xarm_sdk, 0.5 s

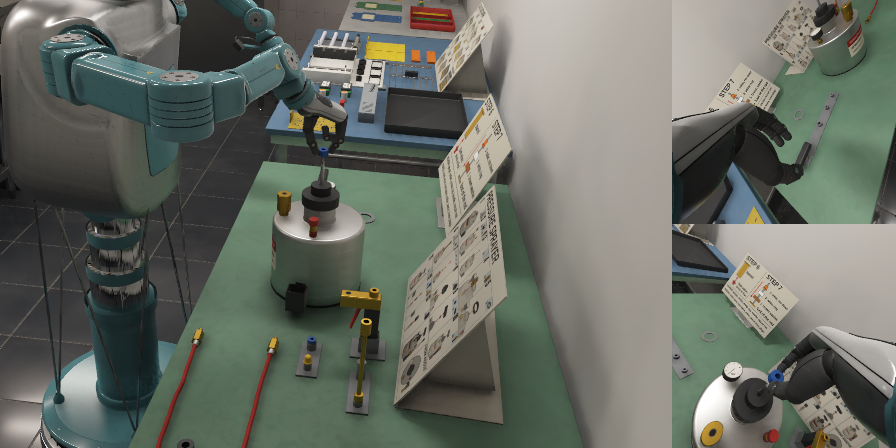R 490 -71 327, -2 18 -98, 94 34 4, 9, tips 15 29 124, 16 62 125, 7 44 67. L 332 419 248, 0 0 -100, -87 50 0, 40, tips 15 -19 124, 24 -74 125, 7 -75 125. Base. Camera 603 -1376 868, -5 88 -48, 99 9 6
right.set_servo_cartesian([490.1, -71.0, 326.8, 177.5, -10.4, 110.5])
right.set_gripper_position(76)
right.move_thumb(15.5, 29.4, 124.3)
right.move_index(15.9, 61.8, 125.4)
right.move_middle(6.8, 44.2, 67.3)
left.set_servo_cartesian([331.9, 419.2, 247.9, -179.8, 0.1, -120.0])
left.set_gripper_position(352)
left.move_thumb(15.2, -19.5, 124.1)
left.move_index(23.7, -74.0, 125.2)
left.move_middle(6.5, -74.5, 124.9)
base.move(0.0, 0.0, 0.0)

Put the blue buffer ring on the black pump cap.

right.set_servo_cartesian([488.6, -70.9, 315.6, 177.4, -10.3, 110.6])
right.set_gripper_position(0)
right.move_thumb(15.8, 34.5, 123.2)
right.move_index(16.4, 57.4, 124.3)
right.move_middle(6.8, 44.3, 66.7)
left.set_servo_cartesian([331.8, 418.9, 248.1, -179.8, 0.1, -120.1])
left.set_gripper_position(355)
left.move_thumb(15.3, -19.2, 124.1)
left.move_index(23.7, -74.6, 125.4)
left.move_middle(6.5, -74.6, 124.8)
